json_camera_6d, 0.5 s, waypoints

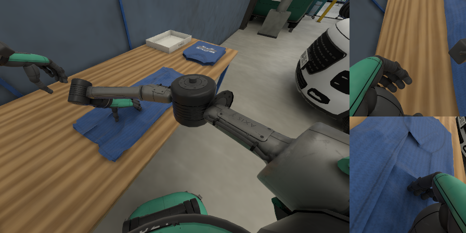R -228 -17 553, -4 62 78, 66 -57 49, 93, tips 15 -6 125, 21 102 125, 4 102 126, -13 101 122, -28 100 104. L -445 -119 438, -4 62 78, -17 76 -62, 50, tips 15 -15 124, 21 -79 126, 4 -80 125, -13 -80 121, -28 -82 109. Base. Head -15 42. Camera 448, 4 -62 -78
{"right": {"position": [-0.228, -0.017, 0.553], "rotation": [-0.746, -0.540, 0.389, 0.664, -0.567, 0.487], "gripper": 0.093, "thumb": [0.015, -0.006, 0.125], "index": [0.021, 0.102, 0.125], "middle": [0.004, 0.102, 0.126], "ring": [-0.013, 0.101, 0.122], "little": [-0.028, 0.100, 0.104]}, "left": {"position": [-0.445, -0.119, 0.438], "rotation": [0.984, 0.164, -0.075, -0.175, 0.764, -0.621], "gripper": 0.050, "thumb": [0.015, -0.015, 0.124], "index": [0.021, -0.079, 0.126], "middle": [0.004, -0.080, 0.125], "ring": [-0.013, -0.080, 0.121], "little": [-0.028, -0.082, 0.109]}, "base": [0.000, 0.000, 0.000], "head": [-0.263, 0.734]}

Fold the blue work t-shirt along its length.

{"right": {"position": [-0.230, -0.014, 0.552], "rotation": [-0.746, -0.540, 0.389, 0.664, -0.566, 0.489], "gripper": 0.096, "thumb": [0.015, -0.012, 0.123], "index": [0.021, 0.105, 0.124], "middle": [0.004, 0.109, 0.125], "ring": [-0.013, 0.106, 0.122], "little": [-0.029, 0.104, 0.102]}, "left": {"position": [-0.446, -0.120, 0.438], "rotation": [0.984, 0.164, -0.075, -0.175, 0.764, -0.621], "gripper": 0.050, "thumb": [0.015, -0.015, 0.125], "index": [0.021, -0.079, 0.126], "middle": [0.004, -0.079, 0.125], "ring": [-0.013, -0.081, 0.121], "little": [-0.028, -0.082, 0.110]}, "base": [0.000, 0.000, 0.000], "head": [-0.262, 0.735]}
